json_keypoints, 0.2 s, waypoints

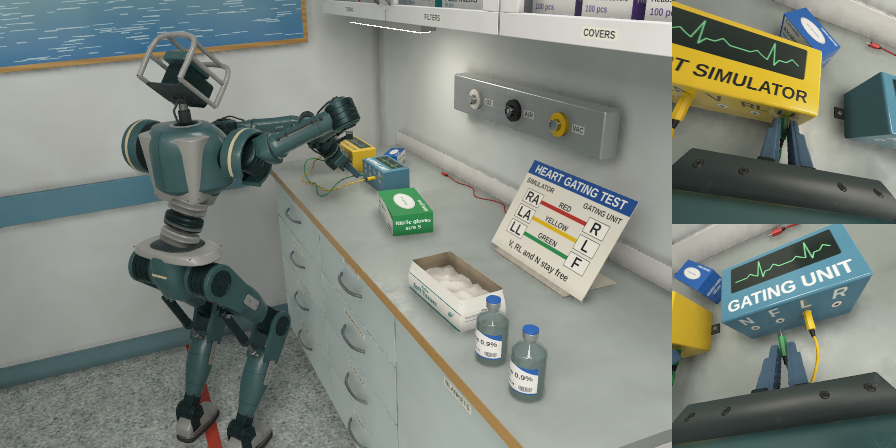R 446 -362 59, 56 -37 -74, -65 -75 -11, 10. L 608 -229 58, 46 -47 -75, -66 -75 7, 11. Base. Camera -1328 -1351 722, 79 48 -39, 50 -86 -6
{"right": {"points": [378.9, -316.7, 147.9, 455.9, -350.3, 60.9, 436.3, -373.1, 57.6]}, "left": {"points": [553.6, -172.4, 148.1, 598.1, -240.8, 58.8, 618.5, -217.5, 56.5]}, "base": [0.0, 0.0, 0.000]}

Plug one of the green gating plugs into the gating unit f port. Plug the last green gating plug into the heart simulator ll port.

{"right": {"points": [379.4, -317.4, 147.3, 453.1, -354.7, 59.7, 440.1, -369.7, 57.5]}, "left": {"points": [559.7, -179.3, 147.7, 609.0, -244.5, 59.3, 622.5, -229.1, 57.8]}, "base": [0.0, -0.1, 0.000]}
